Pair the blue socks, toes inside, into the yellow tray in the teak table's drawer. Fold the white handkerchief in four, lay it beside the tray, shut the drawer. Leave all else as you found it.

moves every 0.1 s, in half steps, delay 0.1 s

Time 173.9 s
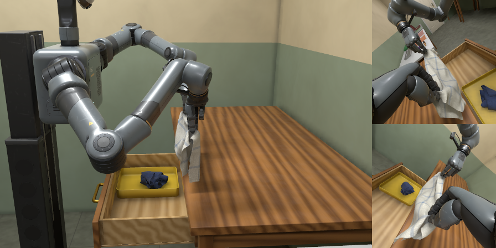C516 R506590543500600500502500600000t516537623i524549625m506548623r486543556e449581467 L501591604501600500481500598000t516464623i524451625m506454624r486457556e438519688

R526546499 L526546503
R536536502 L534538504
R544530502 L544530504
R552530505 L552530505
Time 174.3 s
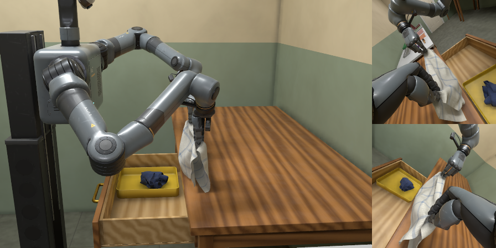C516 R514599543500600500502500600000t516537623i524549625m506548623r486543556e451583470 L509599605500600500482500598000t516464623i524451625m506454624r486457556e445524685

R556534505500502498500 L556534505500498498500
R556538505500502496500 L556540505
R554542503500502494500 L552542505500496496500e535524478
R552546505502504494500 L552546503500496494500e531522478
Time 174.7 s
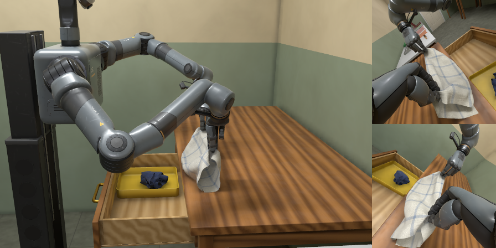C516 R526607545502600500503500600000t516537623i524549625m506548623r486543556e456583475 L521608606501600500480500598000t516464623i524451625m506454624r486457556e453530681

R554548503500504494500 L554548503500496494500e535528474
R556550503500504494500 L556550503500496494500
R558550505500504494500 L558550505500496494500
R556550505500504494500 L556552505500496496500
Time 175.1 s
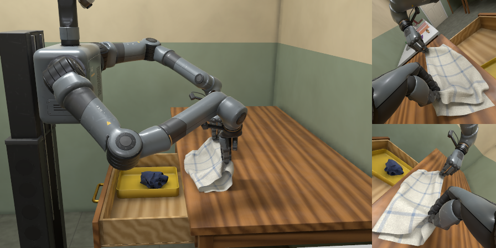C516 R539619545505600500506499600000t516537623i524549625m506548623r486543556e460584482 L534619607505600500477501597000t516464623i524451625m506454624r486457556e460537675

R556548505500504494500 L556548505500496496500
R554546503502506496500 L552546505500496494500
R550542503500506496500 L548544502500494494500
R544538502500510496500 L544538502500490496500e518526469
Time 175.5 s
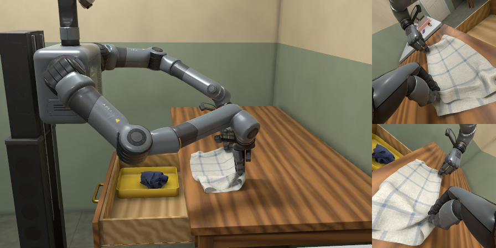C516 R551629546507600501510499600000t516537623i524549625m506548623r486543556e466583490 L546630608508600501474501597000t516464623i524451625m506454624r486457556e466547667

R536530504500512496500 L536530504500486498500e517518473
R518516503500508498500 L520516501e509508484
R504502500
R500498500500502498500
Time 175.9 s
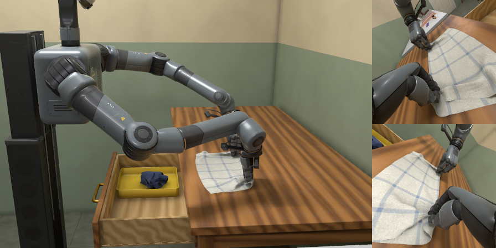C516 R556633547508600500516498599000t516538623i524549625m506548623r486543556e468582493 L551634609508600501468502595000t516464623i524451625m506454624r486457556e468549663

hold
L500500502
hold
R506500498 L506500502
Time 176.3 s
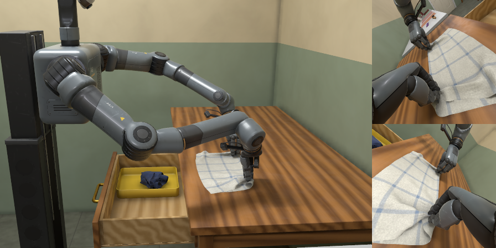C516 R556633547509600500516498599000t516538623i524549625m506548623r486543556e468582493 L551634609509600501468502595000t516464623i524451625m506454624r486457556e468549663

R516498497 L516500505
R520498497 L520500505
L512500503
R504500498
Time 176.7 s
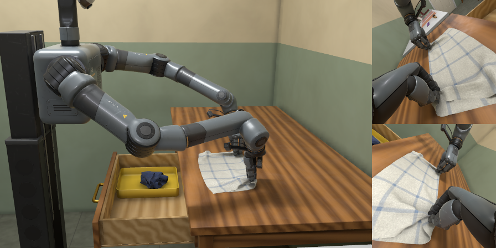C516 R559633547509600501516498599000t516538623i524549625m506548623r486543556e470580496 L554634610508600501468502595000t516464623i524451625m506454624r486457556e469551661

hold
hold
L500500502
Rt505530486i499484492m500489493 Lt504471487i499516493m500512492
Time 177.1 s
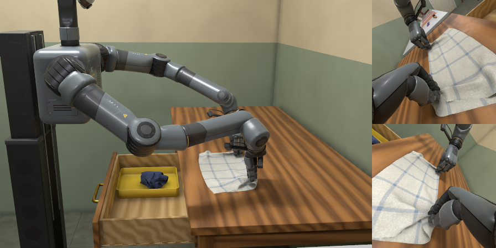C516 R559633546509600501516498599000t516538623i524549625m506548623r486543556e470580496 L554634610509600501468502595000t516464623i524451625m506454624r486457556e469551661

Rt503514494i500498499m500503499r500499503 Lt502486494i500501499m500497498r500501503
Rt501485501i502524503m500521502r500498506 Lt500514501i502477503m500471503r500503506
Rt501466501i504540501m500540502r500499506 Lt500531501i504461501m500462502r500503510
Rt501462501i503536500m500537501r500499506 Lt500537500i504459498m500467501r500502507
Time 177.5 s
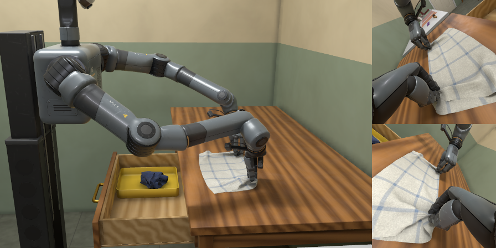C516 R559633546509600500516498599023t517528624i525568627m506566625r487541561e470580496 L554634610509600501468502595023t517473624i525435628m506432626r487460562e469551661

Rt500475499i502517498m500522499r500499505 Lt500525499i502475496m500481498r500500505
Ri501507498m500509499 Lt500510499m500489499
hold
Lm500496500
